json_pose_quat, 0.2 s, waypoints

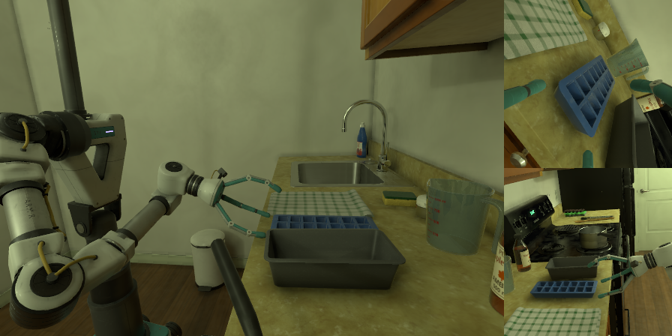R 598 35 58, 92 16 -36, 33 -82 46, 129, tips 0 -71 199, 61 36 200, -61 35 199. Base. Camera 781 -602 337, -32 92 -22, 95 32 -5
{"arm": {"position": [0.598, 0.035, 0.058], "rotation": [0.098, 0.777, 0.280, 0.555], "gripper": 0.129, "thumb": [0.000, -0.071, 0.199], "index": [0.061, 0.036, 0.200], "middle": [-0.061, 0.035, 0.199]}, "base": [0.000, 0.000, 0.000]}

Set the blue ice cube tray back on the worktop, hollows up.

{"arm": {"position": [0.552, 0.027, 0.092], "rotation": [0.099, 0.778, 0.279, 0.554], "thumb": [0.000, -0.070, 0.199], "index": [0.061, 0.035, 0.199]}}
